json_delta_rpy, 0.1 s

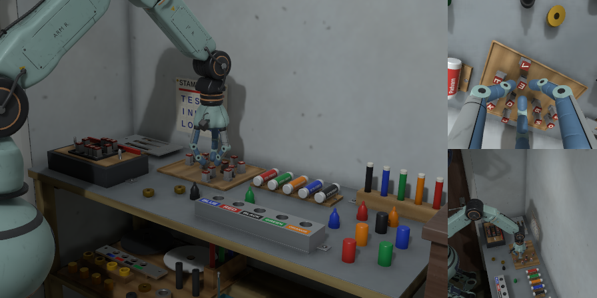R 517 -19 56, 0 0 -100, -11 99 0, 26, tips 0 -21 147, 19 10 147, -18 10 146. Base. Camera -409 -1071 517, 65 70 -29, 74 -68 1

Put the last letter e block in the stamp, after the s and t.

{"arm": {"position": {"x": 0.1, "y": 0.1, "z": -3.7}, "rotation": {"roll": 0.0, "pitch": 0.0, "yaw": 0.3}}}
